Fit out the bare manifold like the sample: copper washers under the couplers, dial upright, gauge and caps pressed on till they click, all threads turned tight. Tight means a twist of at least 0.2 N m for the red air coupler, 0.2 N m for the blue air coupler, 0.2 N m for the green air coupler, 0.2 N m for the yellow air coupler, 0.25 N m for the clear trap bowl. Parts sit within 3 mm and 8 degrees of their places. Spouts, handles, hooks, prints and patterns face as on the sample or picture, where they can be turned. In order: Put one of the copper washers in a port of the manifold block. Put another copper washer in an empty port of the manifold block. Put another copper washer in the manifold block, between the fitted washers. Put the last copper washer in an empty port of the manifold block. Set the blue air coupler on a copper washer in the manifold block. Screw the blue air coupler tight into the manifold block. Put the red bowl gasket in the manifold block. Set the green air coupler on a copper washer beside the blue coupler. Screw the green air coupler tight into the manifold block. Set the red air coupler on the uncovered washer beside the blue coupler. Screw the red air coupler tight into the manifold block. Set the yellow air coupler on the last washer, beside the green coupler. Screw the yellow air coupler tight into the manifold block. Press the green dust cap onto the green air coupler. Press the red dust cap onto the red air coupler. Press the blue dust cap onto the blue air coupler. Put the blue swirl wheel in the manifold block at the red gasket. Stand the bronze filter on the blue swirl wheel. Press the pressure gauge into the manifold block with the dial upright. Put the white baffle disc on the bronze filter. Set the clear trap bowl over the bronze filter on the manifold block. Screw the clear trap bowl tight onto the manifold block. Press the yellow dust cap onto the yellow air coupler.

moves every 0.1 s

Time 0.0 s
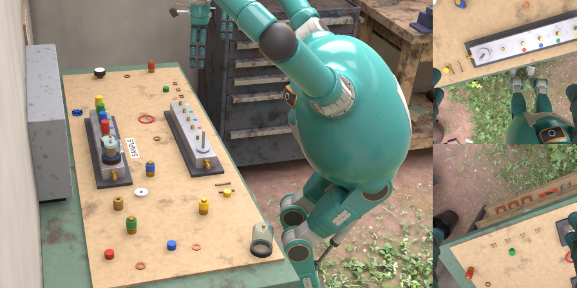C531 R518671741500600500497500400126t500425646i512574647m488574647e558632801 L496651635500600500503500600126t500575645i512426647m488426647e545622586

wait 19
R500501500 L500501500
Re501496501 L500502500e501497499
R499501500e502491501 Le502492498
R499501500e503487501 L499501500e503488497
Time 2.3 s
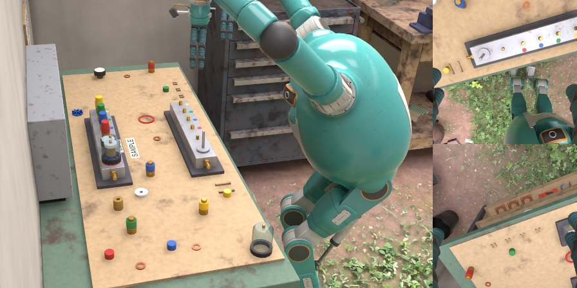C531 R518671741500600499497500400126t500425646i512574647m488574647e558630801 L496651635500600500503500600126t500575645i512426647m488426647e546620586

Re504485501 Le504486498
Re505482500 Le505483498
Re506479500 Le505481499
Re507478499 Le506480500
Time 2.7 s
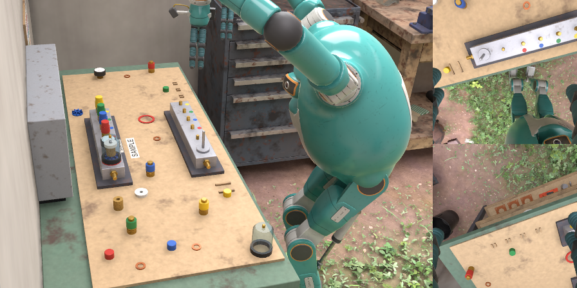C531 R518671741500600500497500400126t500425646i512574647m488574647e560622802 L496652635500600500503500600126t500575645i512426647m488426647e548613585

R500501500e506480498 L500501500e506482501
Re505483498 L500501500e505484502
R500499500e505485498 L500499500e505486502
Re505489498 Le504490502
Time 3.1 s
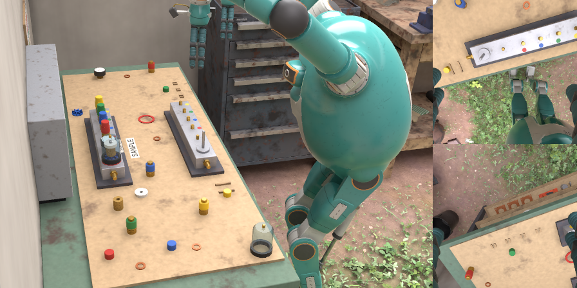C531 R518671741500600500497500400126t500425646i512574647m488574647e563614800 L496651635500600500504500600126t500575645i512426647m488426647e551606585

R500500500 L500500500
hold
hold
hold
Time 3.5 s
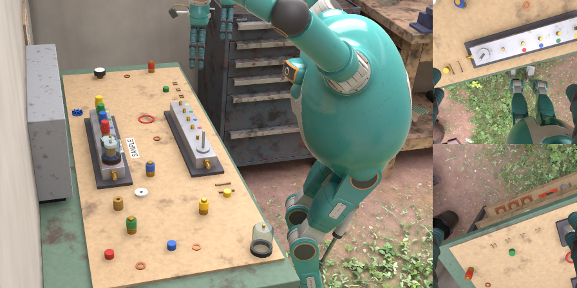C531 R517671741501600499497499400126t500425646i512574647m488574647e563613800 L495652635500600500503500600126t500575645i512426647m488426647e551605586

hold
hold
hold
hold
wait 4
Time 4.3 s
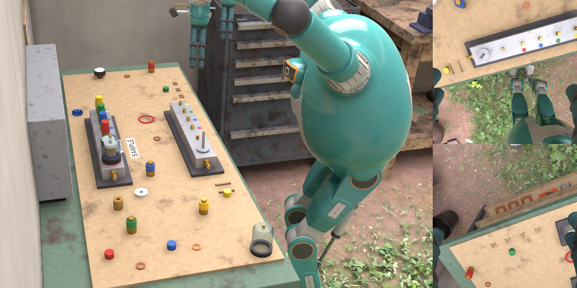C531 R518671741500600499497499400126t500425646i512574647m488574647e563613800 L496651635500600500503500600126t500575645i512426647m488426647e551605586

B503502502
B511508506
B522516511
B532523516
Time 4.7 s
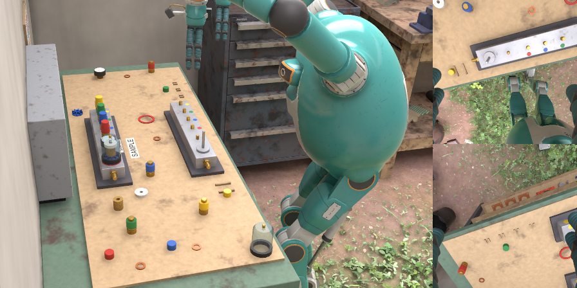C531 R511671735500600499499499400126t500425646i512574647m488574647e557613796 L491651628499600500501500600126t500575645i512426647m488426647e548605581

B539528520
B544532522
B546533523
B544532523
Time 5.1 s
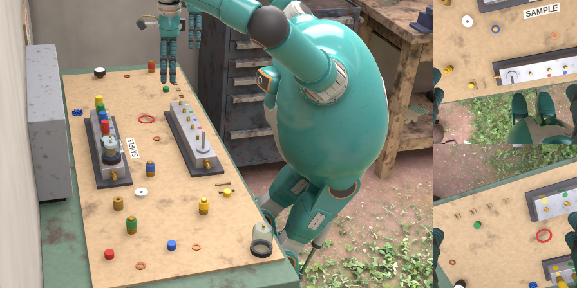C531 R487671713500600500506499400126t500425646i512574647m488574647e531613779 L475651606500600500494500600126t500575645i512426647m488426647e536605565

B540529521
B534525518
B526518513
B515511508
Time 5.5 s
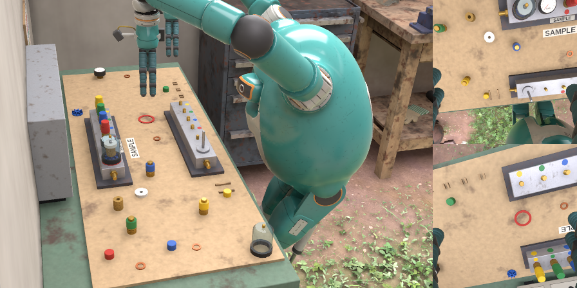C531 R471671697501600500511500401126t500425646i512574647m488574647e510613764 L464652589500600500489500599126t500575645i512426647m488426647e528605550

hold
hold
hold
hold
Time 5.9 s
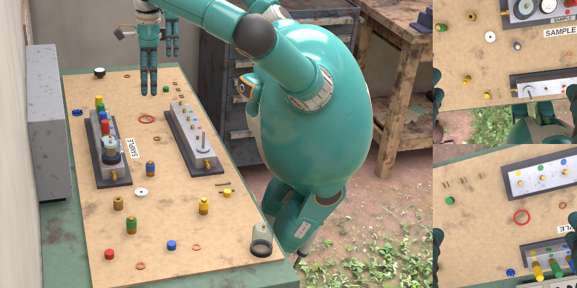C531 R472671698500600499511499401126t500425646i512574647m488574647e509613763 L466651590500600500489500599126t500575645i512426647m488426647e527605549

hold
hold
hold
hold
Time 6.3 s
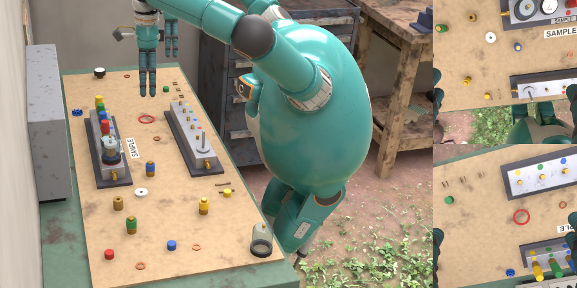C531 R472671697500600500511499401126t500425646i512574647m488574647e509613763 L465651589500600500489500599126t500575645i512426647m488426647e527605549

hold
hold
R498501502500504500500t500506500i500494500m500494500 L500506493t500494500i500506500m500506500
R497503505500510500500t500512500i500488500m500488500 L502512485t500488500i500512500m500512500
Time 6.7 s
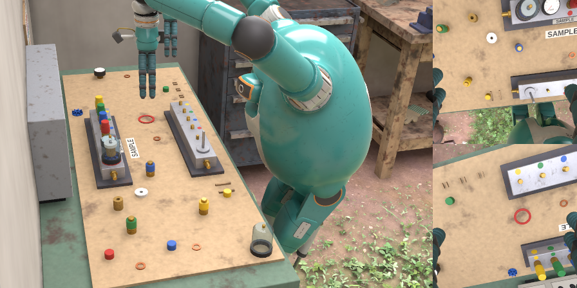C531 R471671698500600499507499400124t500429646i512570647m488570647e509613763 L465653587500600500489500599125t500572646i512430647m488430647e527605548

R496504507500515500500t500511500i500489500m500489500 L503520474t500488500i500512500m500512500
R495505509500517500500t500509499i500490499m500490499 L503525467t500490500i500511500m500511500
R495506510500519500500t500507500i500489500m500489500 L503530462t500493500i500511500m500511500
R494506511500520500500t500506500i500489500m500489500 L504531460t500495500i500511500m500511500
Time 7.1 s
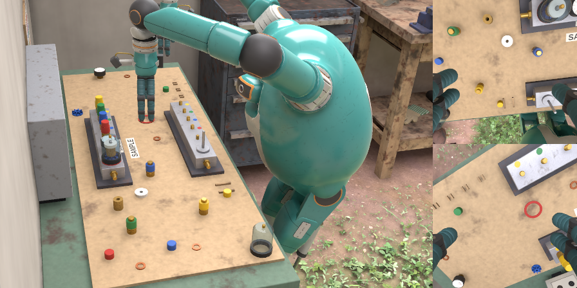C531 R469673702500600499480500402097t500441646i512555647m488555647e510615765 L466665573500600500489500599097t500559646i512445647m488445647e531612539

R494506511500520500500t500506500i500488500m500488500 L504532459t500495500i500511500m500511500e515515482
R494506510500520500500t500507500i500489498m500489498 L503532459t500494500i500511498m500511498
R494507510501520500500t500507500i500489493m500489493e504499503 L503532460t500492499i500511493m500511493
R494507510501520500500t500508500i500488487m500488487 L504532459t500492500i500512488m500512488
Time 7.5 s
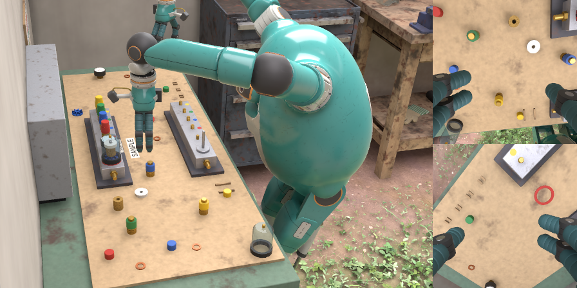C531 R467677707501600500452500413074t500449646i512540643m488540643e511615767 L466679555500600500489500599074t500551646i512460643m488460643e537619531

R494506510500520501500t500509498i500488486m500488486 L504532459t500491498i500512486m500512486
R495506510500520501500t500509494i500489490m500489490 L504531460t500491494i500511490m500511490
R495507511500520500500t500509491i500490496m500490496 L504532459t500491491i500510495m500510495e508511492
R494507510500520500500t500510488i500497499m500497499 L503532459t500490488i500503499m500503499
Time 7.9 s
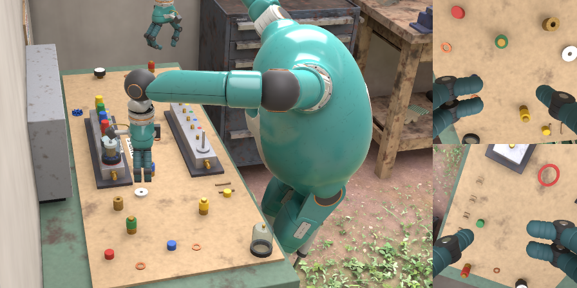C531 R465679711500600500428500431049t500461639i512527631m488527631e513617769 L467692537500600500489500599049t500539639i512473631m488473631e541625526

R494506509500520500500t500511489i500496500m500496500 L503532459t500489489i500504500m500504500
R494508510500520500500t500509493 L504534459t500491493
R495508510500520500500t500507497 L503532460t500493497
R495508509500520500500t500502501 L503532461t500497501
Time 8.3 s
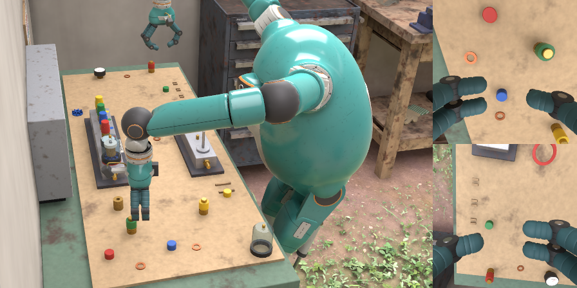C531 R463683716500600500410500456035t500472630i512524631m488524631e514618770 L468707519500600500489500599036t500528630i512476631m488476631e541631524

R495508508500517500500i500494498m500494498 L503532463i500506498m500506498
R495508508500513500500t500503500i500499500m500499500 L503531467t500497500i500501500m500501500
R497507506500507500500i500501500m500501500 L502525477i500499500m500499500e491508500
R499506503 L501518487
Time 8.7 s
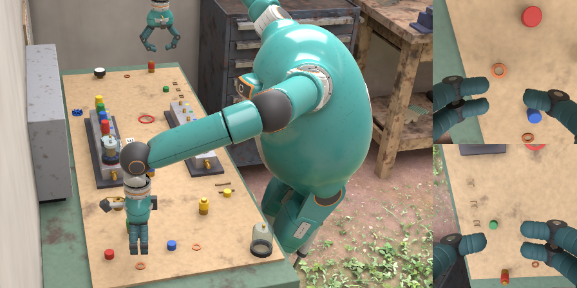C531 R461686719500600500404500471031t500474630i512523630m488523630e514620772 L469719506500600500490500599031t500525630i512477630m488477630e538636524

R500504501t500501499 L500509494t500499499
R500501500500500500500
R500500500
hold
L500501500
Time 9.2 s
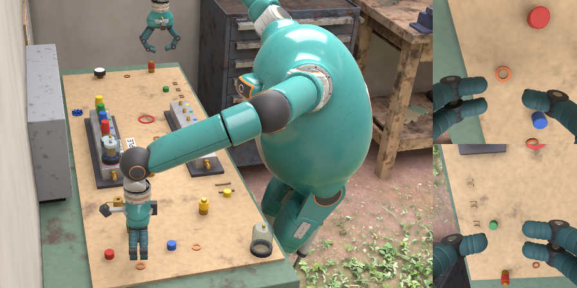C531 R461686719500600500404500471032t500475629i512524630m488524630e514620772 L469721505500600499490501599032t500525629i512476631m488476631e537637524

L500509500501499500500
L500517499
L500524499
L501528499
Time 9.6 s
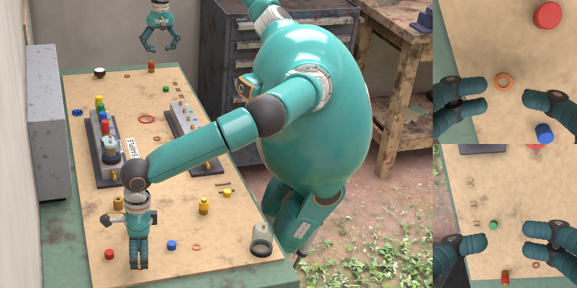C531 R461687719500600500404500471032t500475629i512524630m488524630e514620772 L469729505500600500489500599032t500525629i512476631m488476631e535640524

L501523499
L500515499
hold
L500502500
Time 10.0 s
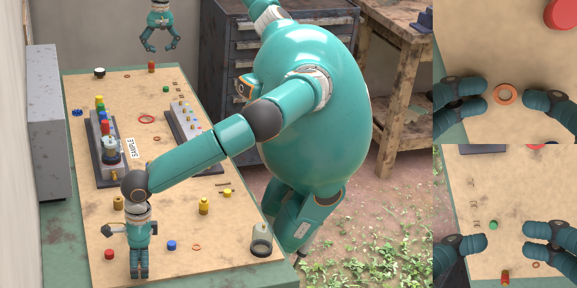C531 R461686719500600500404500471032t500475629i512524630m488524630e514620772 L469734505500600500489500599032t500525629i512476630m488476630e533643524

Lt500496500i500504500m500504500
Lt500495500i500505500m500505500
hold
Lt500497500i500504500m500504500
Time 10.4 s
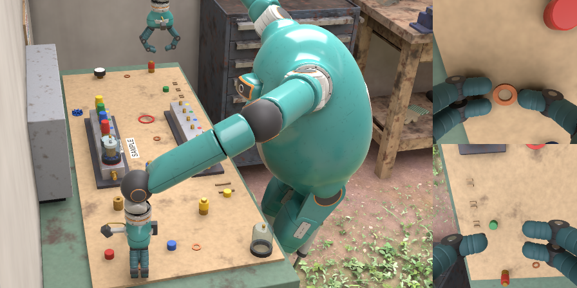C531 R461687719500600500404500471032t500475629i512524630m488524630e514620772 L469734505500600500489500599023t500520629i512480630m488480630e533643524

Li500504500m500504500
Lt500498500i500504500m500504500
Lt500497500i500504500m500504500
Lt500496500i500504500m500504500
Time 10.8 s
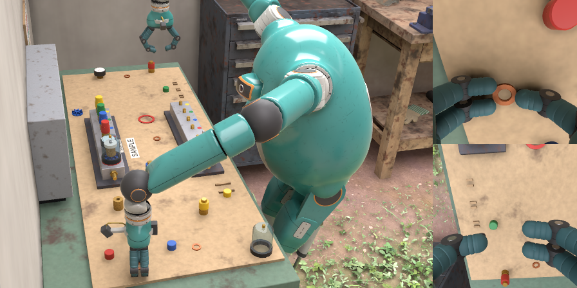C531 R461686719500600500404500471032t500475629i512524630m488524630e514620772 L469734505500600500489500599016t500518629i512485630m488485630e533643524

Li500504500m500504500
Lt500501500i500504500m500499500
Lt500499499i500501499m500501499
Lt500498498m500502499
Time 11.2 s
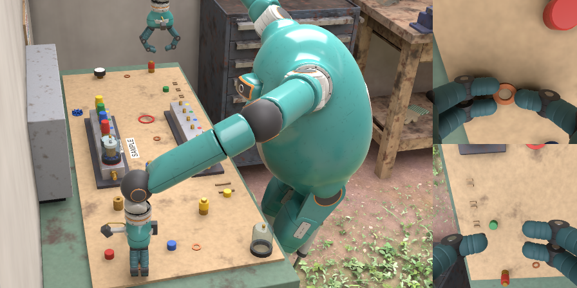C531 R461687719500600500404500471032t500475629i512524630m488524630e514620772 L469734505500600500489500599014t500517629i512487630m488485630e533643524

Lt500498499m500501500
Li500501500m500502500
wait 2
L500496500
L500491501t500498499m500502499
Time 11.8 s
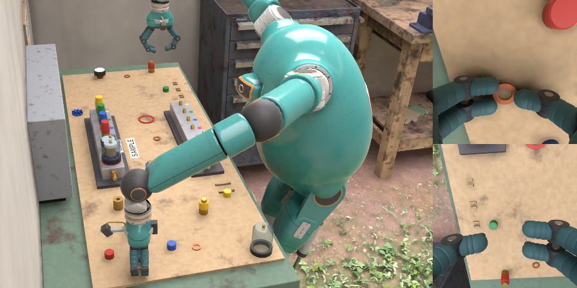C531 R461687719500600500404500471032t500475629i512524630m488524630e514620772 L469733505500600500489500599014t500517629i512486630m488485631e534642524

L501483507500498500500
L502479517500495500500
L504477534500489500500
Re500500500 L506479549500482500500e515481500
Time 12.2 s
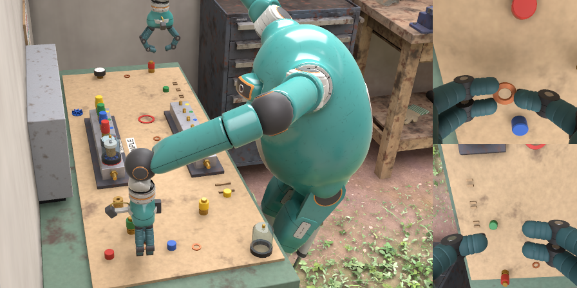C531 R461686719500600500404500471032t500475629i512524630m488524630e514620772 L471724515500600500477500597014t500517629i512486630m488485631e538637523

L507482558500479500500i500502499e512483502
Re501497499 L507485560500478499500e508486503
L508487560500477499500e503489503
L507488560501478500500e498491504
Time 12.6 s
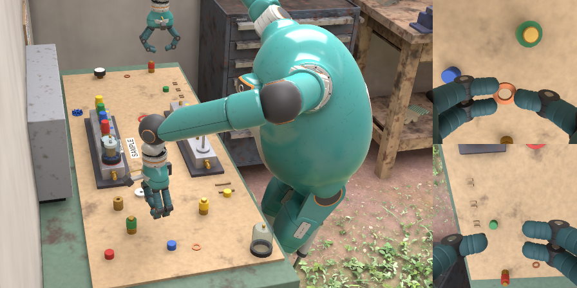C531 R461686719500600500404500471032t500475629i512524630m488524630e514619771 L475718541499600499447500585014t500517629i512487630m488485631e542631524

L507489561501478500500e493490506
L507490562501477499500e486489509
L507489561500477499500e482486512
L507489560500478500500e479485515
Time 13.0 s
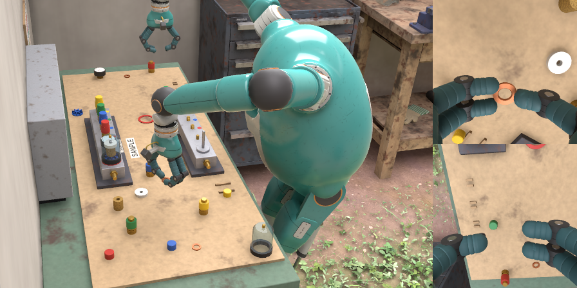C531 R461686719500600500404500471032t500475629i512524630m488524630e514619771 L479713568500600499422500563014t500517629i512487630m488485631e537626528

L507489561501478500500e475484519
L507490561501477500500e472483523
L507489561500477500500e470481528
L507489560500478499500e469482532
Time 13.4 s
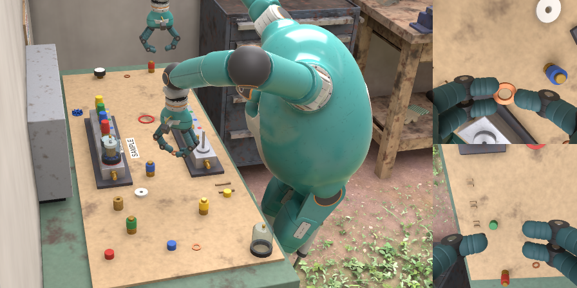C531 R461687719500600500404500471032t500475629i512524630m488524630e514619771 L484708594499600499406500534014t500517629i512487630m488486631e526618539

L507489560501478499500e470481537
L507489561501477500500e472480542
L506489561500478501500e474479547
L507493561500478500500e475483551
